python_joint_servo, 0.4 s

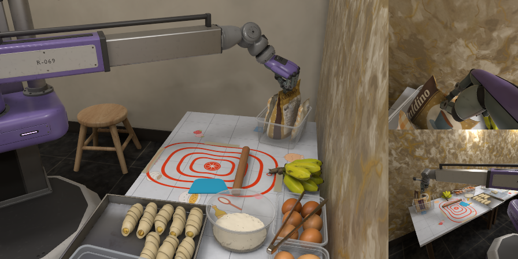R joints -79 91 312 -26 -54 59, 280 899 175, -5 24 -97, 84 53 9, 0, tips 26 34 124, 24 48 119, 5 36 116, -8 29 64, -17 30 57. Torso joints 269. Camera 1119 85 589, -79 43 -44, 49 87 -3
arm.servo_j([-1.374, 1.582, 0.312, -0.454, -0.941, 1.031])
arm.gripper.move(0.000)
arm.move_thumb(0.026, 0.034, 0.124)
arm.move_index(0.024, 0.048, 0.119)
arm.move_middle(0.005, 0.036, 0.116)
arm.move_ring(-0.008, 0.029, 0.064)
arm.move_little(-0.017, 0.030, 0.057)
torso.move(0.269)

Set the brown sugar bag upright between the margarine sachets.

arm.servo_j([-1.374, 1.583, 0.312, -0.455, -0.942, 1.033])
arm.gripper.move(0.040)
arm.move_thumb(0.014, 0.018, 0.121)
arm.move_index(0.024, 0.076, 0.123)
arm.move_middle(0.007, 0.077, 0.122)
arm.move_ring(-0.009, 0.031, 0.077)
arm.move_little(-0.017, 0.031, 0.067)
